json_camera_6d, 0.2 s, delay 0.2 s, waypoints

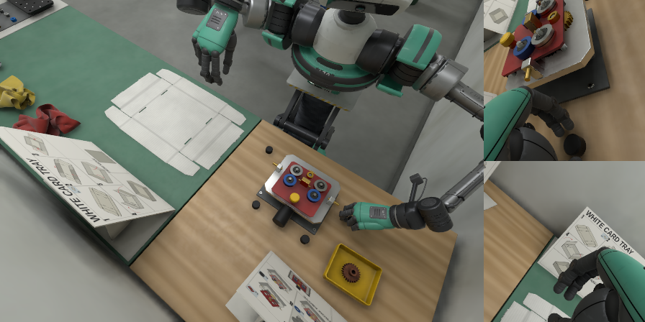R -49 -206 580, -3 49 87, -54 73 -42, 23, tips 15 28 124, 24 66 126, 6 66 125, -10 40 66, -21 39 60. L 347 180 758, -2 49 87, 96 25 -12, 32, tips 15 -23 125, 24 -69 125, 6 -69 126, -10 -40 66, -21 -39 59. Base. Camera 766, 3 -49 -87
{"right": {"position": [-0.049, -0.206, 0.580], "rotation": [0.842, 0.481, -0.244, -0.539, 0.728, -0.424], "gripper": 0.023, "thumb": [0.015, 0.028, 0.124], "index": [0.024, 0.066, 0.126], "middle": [0.006, 0.066, 0.125], "ring": [-0.010, 0.040, 0.066], "little": [-0.021, 0.039, 0.060]}, "left": {"position": [0.347, 0.180, 0.758], "rotation": [0.279, -0.837, 0.471, 0.960, 0.254, -0.118], "gripper": 0.032, "thumb": [0.015, -0.023, 0.125], "index": [0.024, -0.069, 0.125], "middle": [0.006, -0.069, 0.126], "ring": [-0.010, -0.040, 0.066], "little": [-0.021, -0.039, 0.059]}, "base": [0.000, 0.000, 0.000]}

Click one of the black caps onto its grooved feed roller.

{"right": {"position": [-0.049, -0.206, 0.581], "rotation": [0.835, 0.492, -0.246, -0.549, 0.718, -0.428], "gripper": 0.023, "thumb": [0.015, 0.028, 0.124], "index": [0.024, 0.066, 0.126], "middle": [0.006, 0.066, 0.125], "ring": [-0.010, 0.040, 0.066], "little": [-0.021, 0.038, 0.059]}, "left": {"position": [0.347, 0.183, 0.765], "rotation": [0.281, -0.835, 0.473, 0.960, 0.254, -0.122], "gripper": 0.006, "thumb": [0.015, -0.032, 0.125], "index": [0.024, -0.061, 0.125], "middle": [0.006, -0.060, 0.126], "ring": [-0.010, -0.040, 0.066], "little": [-0.021, -0.039, 0.059]}, "base": [0.000, 0.000, 0.000]}
